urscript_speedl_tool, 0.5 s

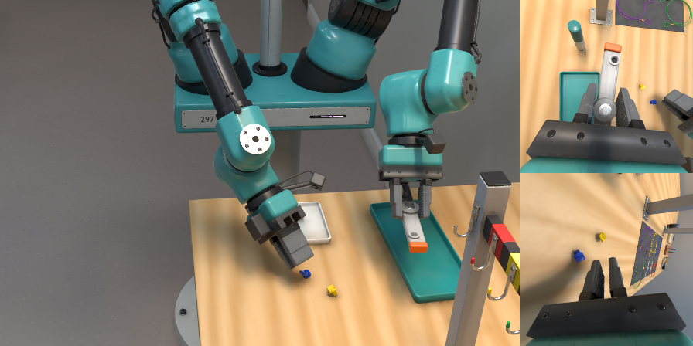R 78 810 1018, 52 64 -57, 35 -77 -54, 12. L 257 728 1038, 0 77 -64, -100 0 0, 32. Camera 868, 1 54 84, 100 -2 0

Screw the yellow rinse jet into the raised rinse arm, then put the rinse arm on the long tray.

speedl(in_tool([0.022, -0.003, 0.030, 0.01, 0.02, -0.20]), a=5) # right
rq_move(223) # right
speedl(in_tool([0.000, 0.000, 0.000, 0.00, 0.00, 0.00]), a=5) # left
rq_move(255) # left
